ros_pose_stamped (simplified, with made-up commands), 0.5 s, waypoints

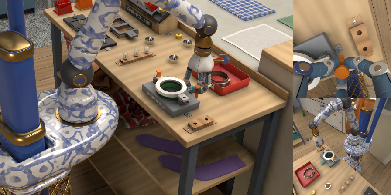R 421 -227 125, -1 0 -100, -88 -47 1, 9, tips 0 -13 145, 10 6 145, -12 7 145. Base. Camera -722 -1158 1099, 57 59 -57, 74 -67 5
pose: {position: {x: 0.4211, y: -0.2274, z: 0.1248}, orientation: {x: 0.856, y: -0.517, z: -0.004, w: 0.005}}
gripper: {position: 0.0094}
thumb: {thumb_x: 0.0000, thumb_y: -0.0125, thumb_z: 0.1449}
index: {index_x: 0.0104, index_y: 0.0059, index_z: 0.1448}
middle: {middle_x: -0.0120, middle_y: 0.0066, middle_z: 0.1453}
base: {forward: 0.0000, left: 0.0000, turn_left: 0.000}

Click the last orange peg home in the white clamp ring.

pose: {position: {x: 0.4159, y: -0.1753, z: 0.1126}, orientation: {x: 0.829, y: -0.559, z: -0.005, w: 0.002}}
gripper: {position: 0.0102}
thumb: {thumb_x: 0.0000, thumb_y: 0.0071, thumb_z: 0.1328}
index: {index_x: -0.0146, index_y: -0.0084, index_z: 0.1257}
middle: {middle_x: 0.0141, middle_y: -0.0080, middle_z: 0.1259}
base: {forward: -0.0001, left: 0.0000, turn_left: 0.000}
